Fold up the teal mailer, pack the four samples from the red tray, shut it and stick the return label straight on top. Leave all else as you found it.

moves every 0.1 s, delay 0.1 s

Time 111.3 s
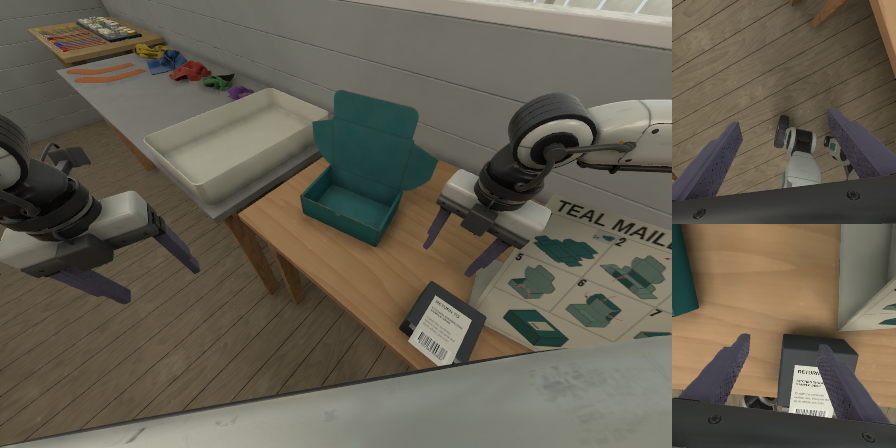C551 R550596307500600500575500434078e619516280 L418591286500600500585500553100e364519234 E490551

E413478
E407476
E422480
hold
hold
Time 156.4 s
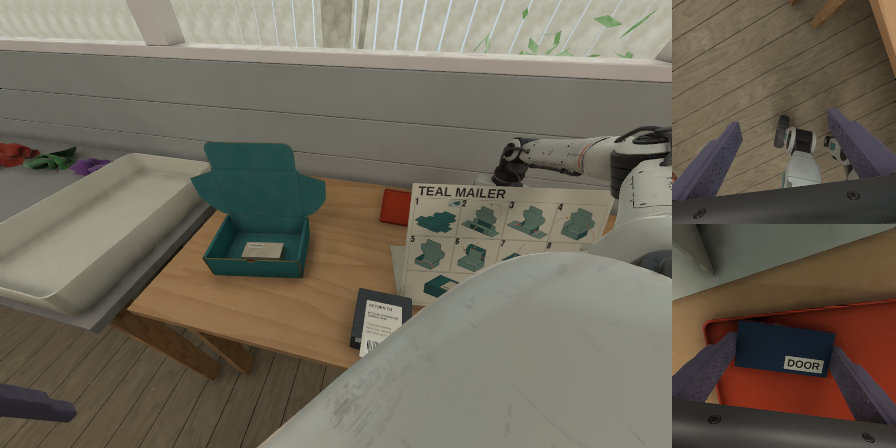C545 R613632378496600494413500549105e604535314 L401593245500600500553500585100e376521174 E464545

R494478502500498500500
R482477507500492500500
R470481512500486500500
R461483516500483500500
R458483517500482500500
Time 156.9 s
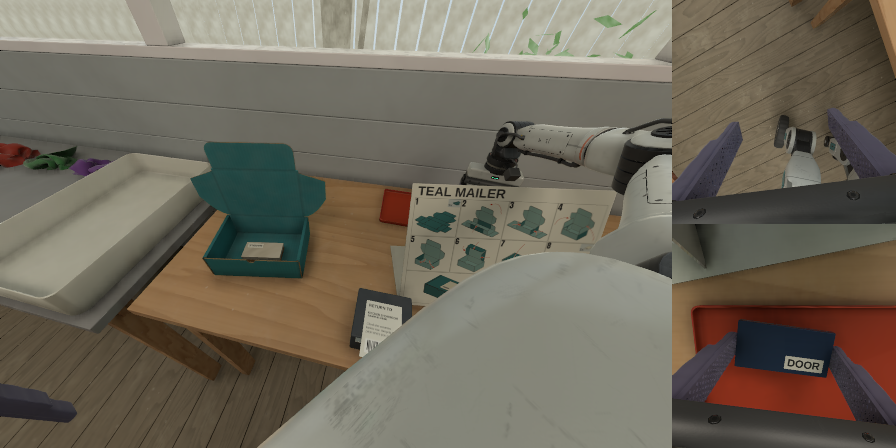C545 R598620384498600493404500529105e603533315 L401593245500600500553500585100e376521174 E464545

R457483517500481500500
R457483517500481500500
R458483516500481500500
R458483516500481500500
R458484515500482500500
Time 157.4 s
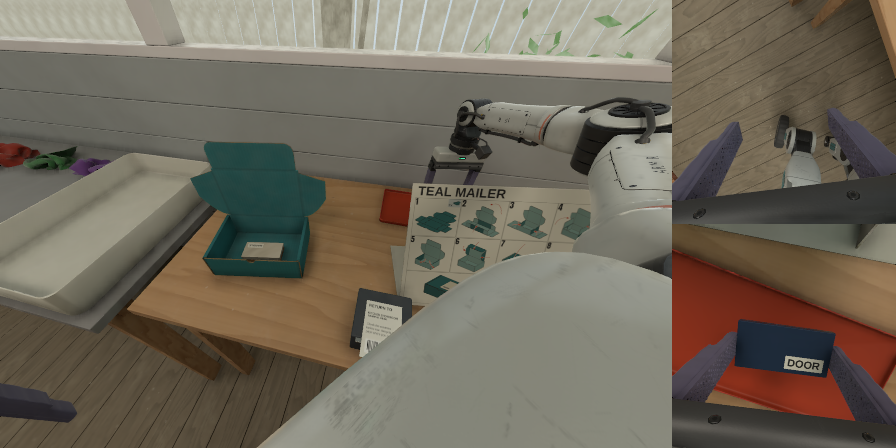C545 R577611392501600493400500496105e591530324 L401593245500600500553500585100e376521174 E464545

R458485514500482500500
R458485513500481500500
R459485512500481500500
R459484510500481501500
R459484508500481501500
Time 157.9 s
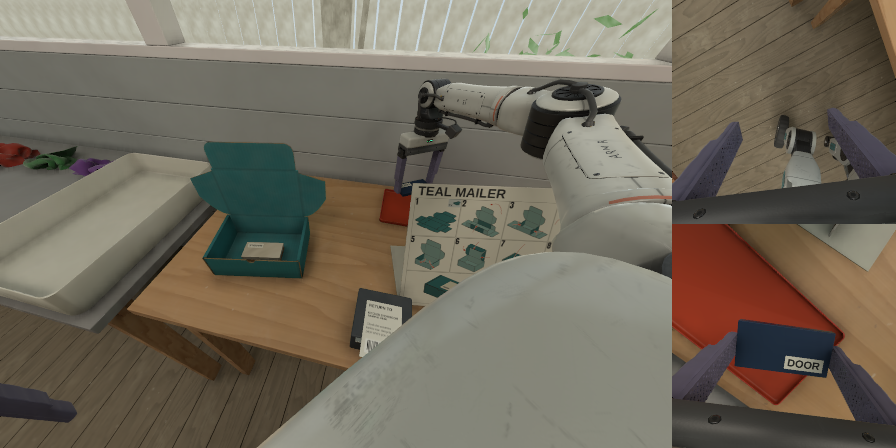C545 R554603399503600493408500461105e575527332 L401593245500600500553500585100e376521174 E464545

R459484506501481500500
R459483503500481500500
R460482499500481500500
R461481495500482500500
R464481490500482500500
